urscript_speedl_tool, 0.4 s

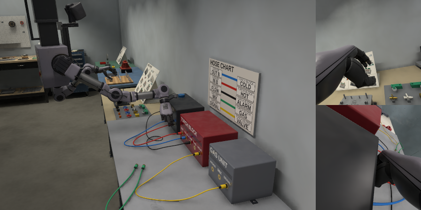R 60 657 1559, 9 99 7, 9 6 -99, 7, tips 12 36 125, 21 58 127, 5 58 126, -12 43 55, -28 40 51. L -395 467 2190, 68 74 -4, -66 58 -48, 41, tips 15 -19 124, 23 -75 125, 5 -74 125, -13 -75 122, -34 -75 109. Base. Camera 726, -1 32 95, 100 3 0

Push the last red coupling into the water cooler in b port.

speedl(in_tool([0.025, -0.007, 0.002, 0.00, 0.00, 0.00]), a=5) # right
rq_move(255) # right
set_thumb([0.001, 0.006, -0.005]) # right
set_index([0.000, -0.005, -0.002]) # right
set_middle([0.000, -0.005, -0.002]) # right
set_ring([0.000, 0.000, 0.000]) # right
set_little([0.000, 0.000, 0.000]) # right
speedl(in_tool([0.000, 0.000, 0.000, 0.00, 0.00, 0.00]), a=5) # left
rq_move(146) # left
set_thumb([0.000, 0.000, 0.000]) # left
set_index([0.000, 0.000, 0.000]) # left
set_middle([0.000, 0.000, 0.000]) # left
set_ring([0.000, 0.000, 0.000]) # left
set_little([0.000, 0.000, 0.000]) # left
set_base([0.000, 0.000, 0.000])
